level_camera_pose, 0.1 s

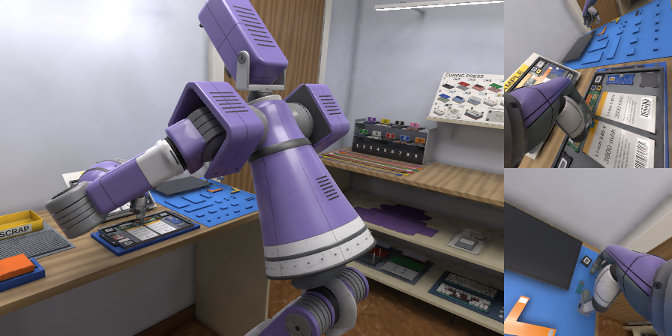R -141 486 1615, -4 100 -4, -61 1 79, 22, tips 17 21 106, 17 73 108, 6 43 74, -10 40 65. L -334 487 1110, 0 100 0, 4 0 -100, 0, tips 21 -44 80, 18 -48 125, 7 -43 74, -10 -40 66. Base. Camera 1316, 1 25 97, 100 -5 0
R465622654496600496439501579022t500500500i500500500m500500500r500500500 L417622527500600500504500400000t500500500i500500500m500500500r500500500 B500500500

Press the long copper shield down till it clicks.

L416622527t501500500i500499500r500499500
